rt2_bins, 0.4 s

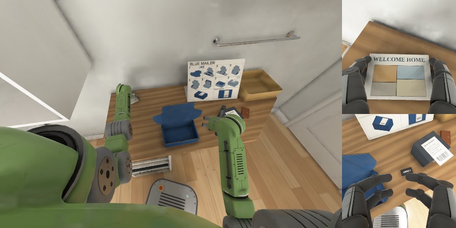R 521 -133 160, 56 0 -83, 0 -100 0, 25, tips 18 -21 130, 18 21 130, -18 21 131, -18 -21 130. L 684 537 18, 41 42 -81, 71 -70 0, 126, tips 18 73 146, 18 -69 146, -18 -82 142, -18 83 141. Base. Camera 151 18 727, 54 14 -83, 24 -97 -1

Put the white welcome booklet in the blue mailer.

0 128 128 128 128 128 128 203 128 128 128 128 128 128 128 128 128 128 128 128 128 128 127 128 128 128 33 128 124 128 128 134 128 128 123 126 128 137 124 128 128 128
